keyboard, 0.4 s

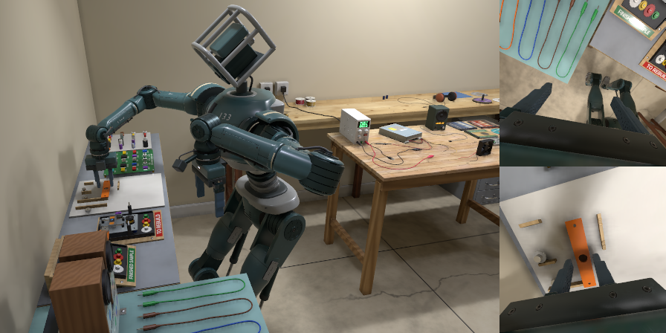R -566 710 1395, 0 100 1, 97 0 24, 37. L -105 523 923, 0 100 0, -49 0 87, 110. Base. Camera 755, 0 41 91, 100 0 0

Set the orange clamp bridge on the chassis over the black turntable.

R> f5 w1
